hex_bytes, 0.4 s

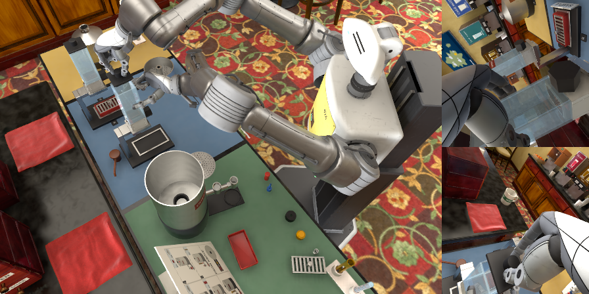R -304 655 673, -1 100 -2, -97 -1 23, 9, tips 16 33 134, 17 66 136, 7 49 68, -11 47 60. L -295 791 681, -82 19 -54, 54 -1 -84, 55, tips 13 -15 134, 25 -86 135, 6 -86 135, -11 -47 60. Base. Camera 1076, 0 85 53, 100 0 0

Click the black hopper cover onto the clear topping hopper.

7F580B8257FD82F7F2FFF8008008008008008008008008008008008007DF8027FD8008008009CE7F2807802800800800800800800800800800800800800
